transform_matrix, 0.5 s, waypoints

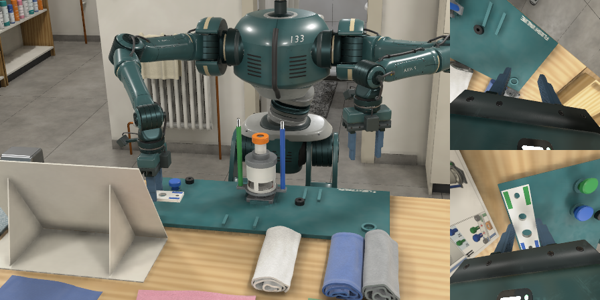R 558 -252 78, 0 0 -100, -100 -3 0, 43. L 440 274 167, 1 0 -100, -35 94 0, 56. Base. Camera 2061 303 886, -89 -22 -40, -22 98 -4
right matrix: 0.026 -1.000 0.001 0.558 -1.000 -0.026 0.002 -0.252 -0.002 -0.001 -1.000 0.078; gripper: 0.043
left matrix: -0.935 -0.354 0.006 0.440 -0.354 0.935 -0.002 0.274 -0.005 -0.004 -1.000 0.167; gripper: 0.056
base: 0.000 0.000 0.000

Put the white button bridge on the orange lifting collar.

right matrix: 0.015 -1.000 0.003 0.553 -1.000 -0.015 0.005 -0.207 -0.004 -0.003 -1.000 0.166; gripper: 0.034
